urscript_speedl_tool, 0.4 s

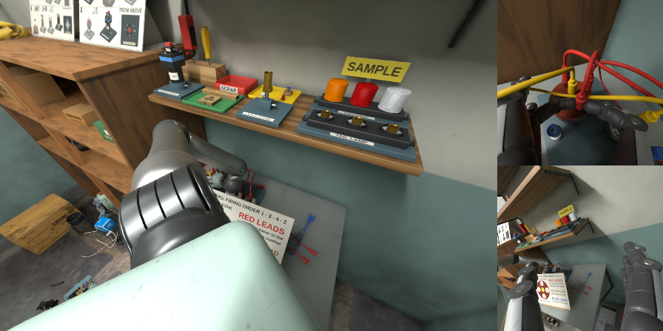R 418 235 -106, 3 7 100, 94 34 -5, 126, tips 0 -75 145, 23 74 147, 0 74 147, -23 74 147. L -181 689 656, -49 52 70, 82 -1 58, 9, tips 0 14 129, 23 -78 145, 0 -12 132, -23 -77 145. Base. Head 61 43. Camera 811, 0 68 73, 100 0 0

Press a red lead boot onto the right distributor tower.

speedl(in_tool([0.000, 0.000, -0.001, 0.00, 0.00, 0.00]), a=5) # right
rq_move(0) # right
set_thumb([0.000, 0.000, 0.000]) # right
set_index([0.000, 0.000, 0.000]) # right
set_middle([0.000, 0.000, 0.000]) # right
set_ring([0.000, 0.000, 0.000]) # right
speedl(in_tool([-0.012, 0.000, 0.007, 0.00, 0.00, 0.00]), a=5) # left
rq_move(255) # left
set_thumb([0.000, -0.004, -0.003]) # left
set_index([0.000, 0.000, 0.000]) # left
set_middle([0.000, 0.008, -0.005]) # left
set_ring([0.000, -0.003, -0.001]) # left
set_base([0.000, 0.000, 0.000])
set_head([0.00, 0.00])
